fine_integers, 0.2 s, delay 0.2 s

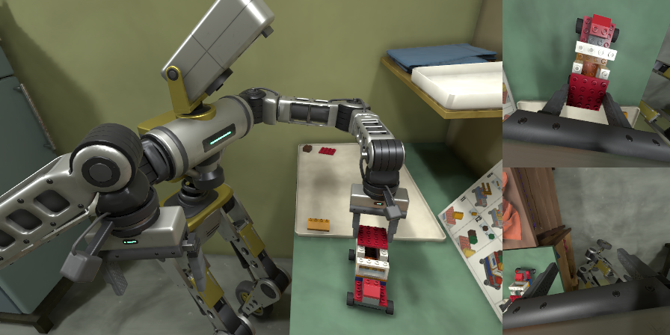R 289 -340 270, 0 0 -100, -81 -59 0, 110. L 478 78 113, 0 0 -100, -95 -31 0, 62. Base. Camera 587 -455 609, -56 66 -51, 80 60 -10
28932,-33996,27038,27937,-14292,9,11000,47809,7792,11323,25429,-18419,-18,6242,0,0,0

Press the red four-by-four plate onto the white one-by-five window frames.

28946,-33993,27031,27936,-14290,7,11000,47678,7757,9593,25447,-18410,-23,5243,1,0,0
